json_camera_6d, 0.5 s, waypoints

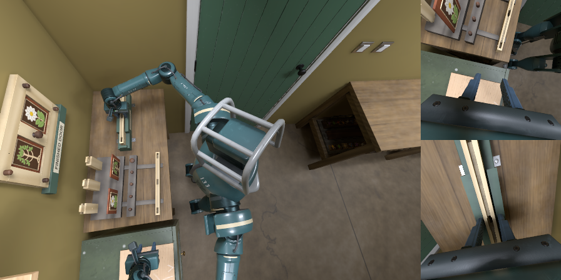R -512 -140 1094, -15 34 93, -98 8 -19, 32. L -262 445 787, -16 -1 99, 98 -8 16, 44. Base. Camera 1132, 13 -34 -93
{"right": {"position": [-0.512, -0.140, 1.094], "rotation": [0.141, 0.938, -0.317, -0.979, 0.085, -0.186], "gripper": 0.032}, "left": {"position": [-0.262, 0.445, 0.787], "rotation": [-0.082, -0.996, -0.024, 0.983, -0.085, 0.160], "gripper": 0.044}, "base": [0.000, 0.000, 0.000]}

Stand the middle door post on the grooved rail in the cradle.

{"right": {"position": [-0.507, -0.116, 1.043], "rotation": [0.246, 0.933, -0.264, -0.952, 0.182, -0.246], "gripper": 0.068}, "left": {"position": [-0.263, 0.446, 0.787], "rotation": [-0.079, -0.997, -0.021, 0.984, -0.081, 0.160], "gripper": 0.044}, "base": [0.000, 0.000, 0.000]}
